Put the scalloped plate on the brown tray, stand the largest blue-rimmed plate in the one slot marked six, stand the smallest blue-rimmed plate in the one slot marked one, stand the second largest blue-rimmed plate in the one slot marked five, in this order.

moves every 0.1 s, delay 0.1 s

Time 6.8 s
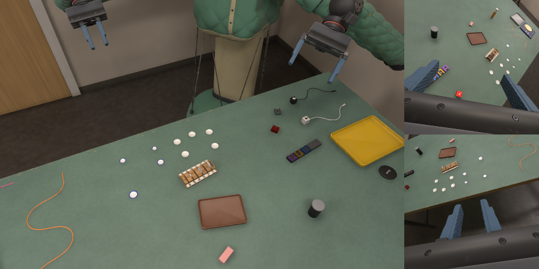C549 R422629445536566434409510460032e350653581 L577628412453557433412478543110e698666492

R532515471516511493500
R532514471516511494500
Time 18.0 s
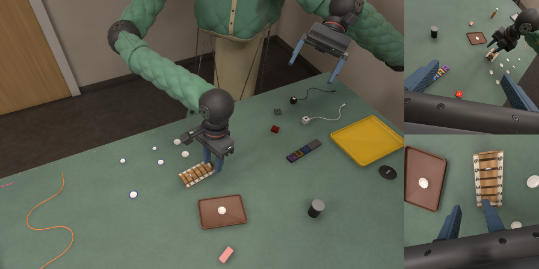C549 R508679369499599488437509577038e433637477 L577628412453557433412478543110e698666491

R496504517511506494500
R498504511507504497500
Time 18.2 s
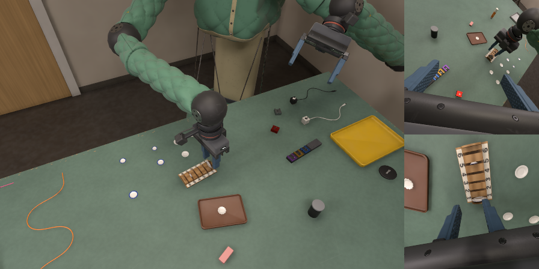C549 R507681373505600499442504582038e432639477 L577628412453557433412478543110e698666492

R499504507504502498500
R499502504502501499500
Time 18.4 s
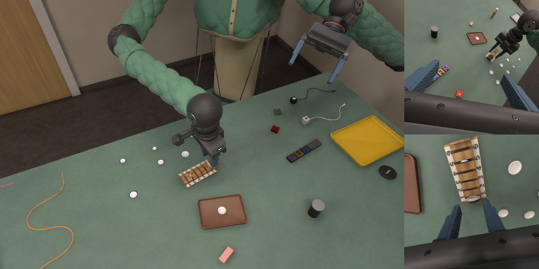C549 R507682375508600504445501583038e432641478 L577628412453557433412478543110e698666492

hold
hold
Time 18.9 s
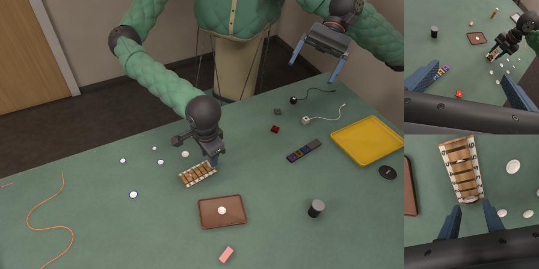C549 R507683376509599506446500584038e432642478 L577628412453557433412478543110e698666492

R500508501
R499508501
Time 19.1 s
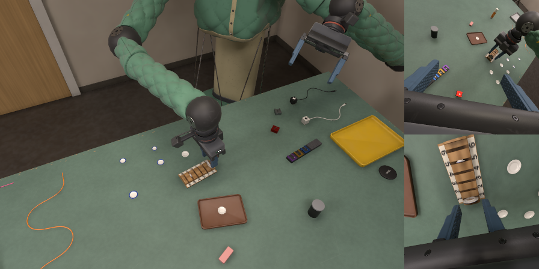C549 R507684376509599506446500584038e432643478 L577628412453557433412478543110e698666492

R499506501
R499505501
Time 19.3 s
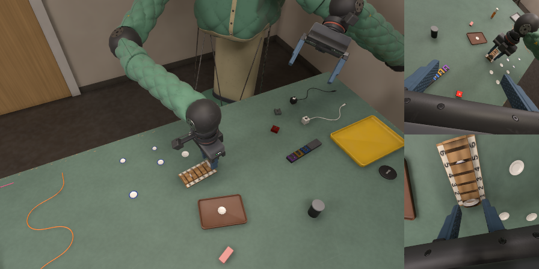C549 R507686376509599506446500584038e432643478 L577628412453557433412478543110e698666492

R500503501
R500502502
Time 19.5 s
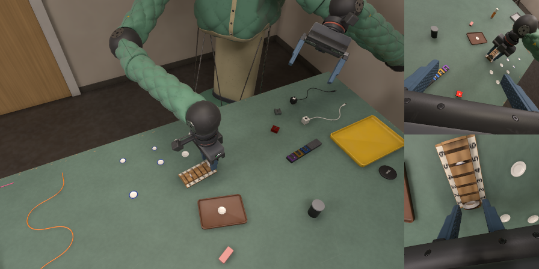C549 R507687376509599506446500584038e432644478 L577628412453557433412478543110e698666492

hold
hold
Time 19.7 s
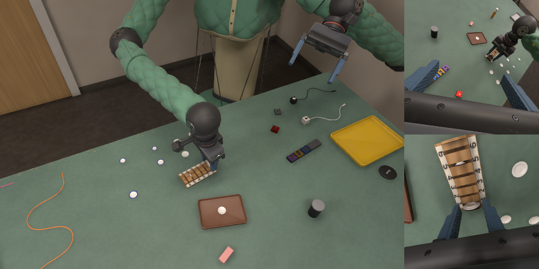C549 R507688376509599506446500584038e432644478 L577628412453557433412478543110e698666492

R500498501500500500489
hold
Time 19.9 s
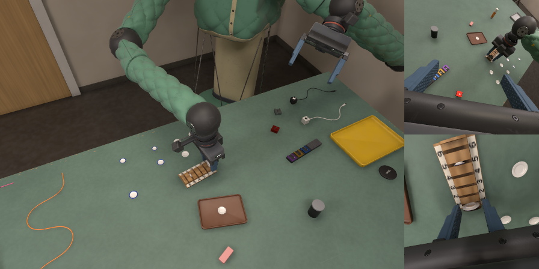C549 R507688376509599506446500584038e432645478 L577628412453557433412478543110e698666492

hold
hold
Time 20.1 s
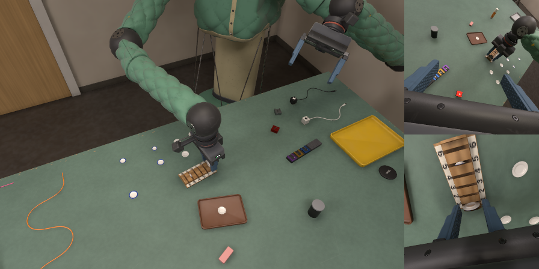C549 R507688376509599506446500584029e432644478 L577628412453557433412478543110e698666492

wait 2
R499495501
R499491501
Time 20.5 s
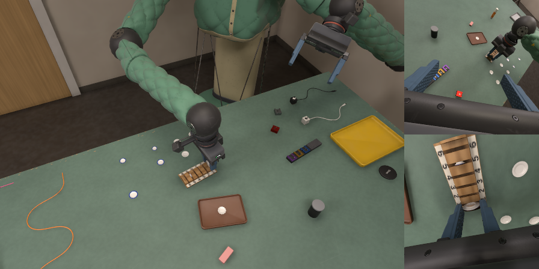C549 R507688376509599506446500584029e432644478 L577628412453557433412478543110e698666492

R498487501
R496486499500500501500
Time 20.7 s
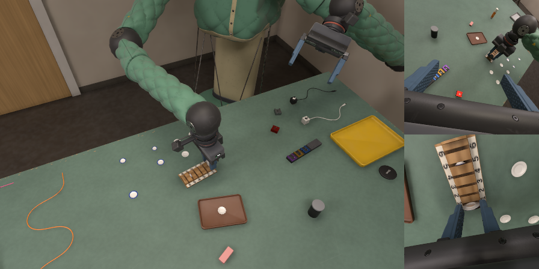C549 R507687376509599506446500584029e432644478 L577628412453557433412478543110e698666492

R486486492499500502500
R476488485498500502500
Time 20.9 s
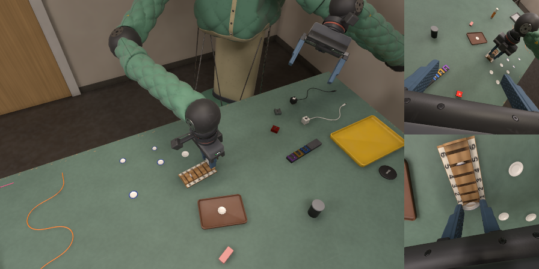C549 R506684375508599506446499584029e432642478 L577628412453557433412478543110e698666492

R468492481498500503500
R468497481498500503500
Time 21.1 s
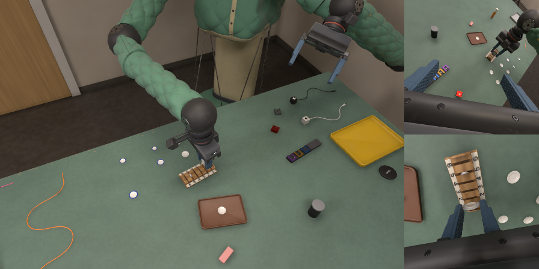C549 R501682372507600505446500584029e431639478 L577628412453557433412478543110e698666492

R473501484498500503500
R480505489498500502500
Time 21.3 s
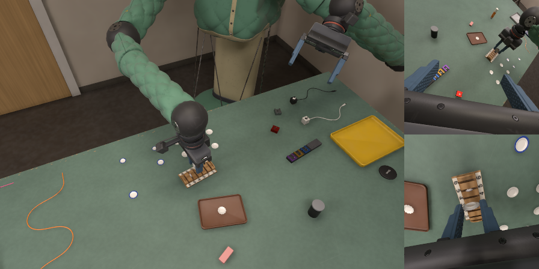C549 R495682368504600504446499584029e431637477 L577628412453557433412478543110e698666492

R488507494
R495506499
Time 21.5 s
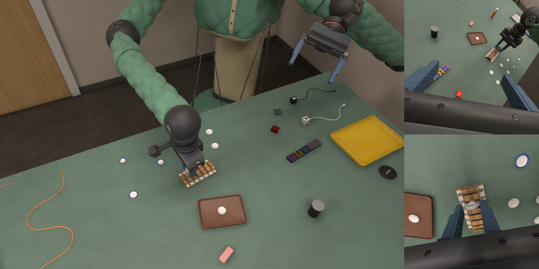C549 R490683365503600503446499584029e431636477 L577628412453557433412478543110e698666492

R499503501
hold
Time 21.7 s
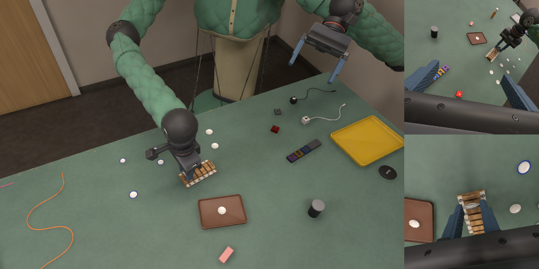C549 R489685364503600502446500584029e431637477 L577628412453557433412478543110e698666492

hold
hold
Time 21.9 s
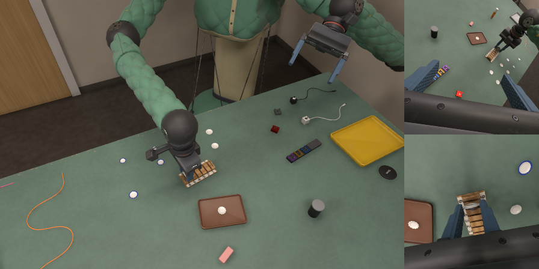C549 R489685364503600502446500584029e431637477 L577628412453557433412478543110e698666492

R500495502498500503500
R500494502496500506500
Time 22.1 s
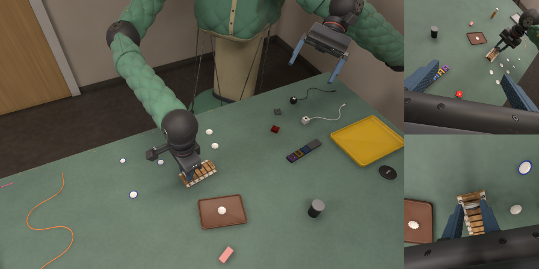C549 R489685364502600502446500584029e431637477 L577628412453557433412478543110e698666492

R500495502494500509500
R499499502492501511500
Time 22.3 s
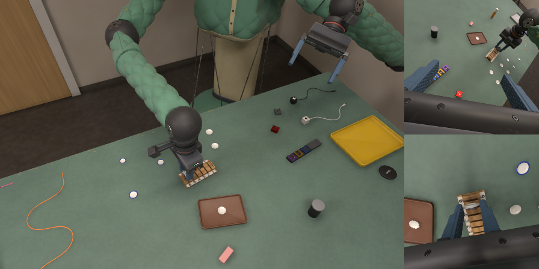C549 R489684364497600499446500584029e431636477 L577628412453557433412478543110e698666492

R500502501493501509500
R500502501496500505500
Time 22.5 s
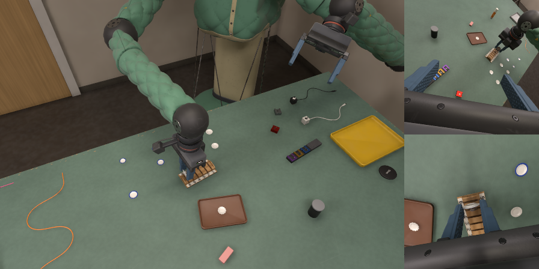C549 R489685364489599493446500584029e430635477 L577628412453557433412478543110e698666492

R500501501499500503500
hold
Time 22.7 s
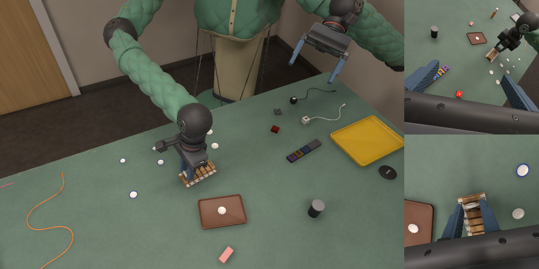C549 R489685364486599491446500584029e429635477 L577628412453557433412478543110e698666492

hold
hold
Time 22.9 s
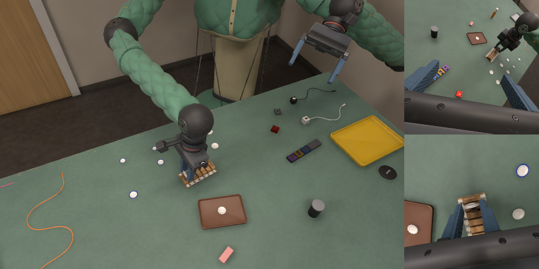C549 R489686364485598491446499584029e430634477 L577628412453557433412478543110e698666492

R499499502
R499501502500500499500
R499502502
